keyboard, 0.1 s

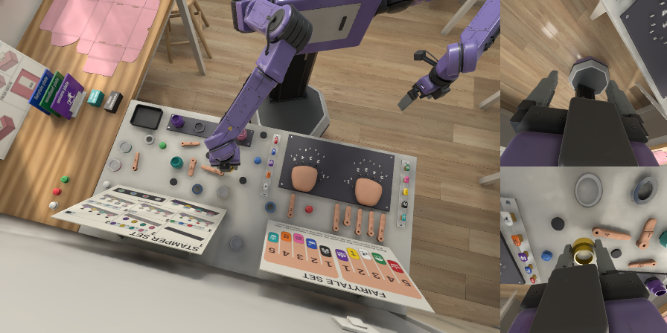R -102 922 280, 0 100 -1, -100 0 -4, 42. L 531 819 475, 0 100 0, -91 0 -41, 94. Base. Camera 984, -2 96 29, 100 3 0

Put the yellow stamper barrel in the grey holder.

R> a14 r1 w20 x10
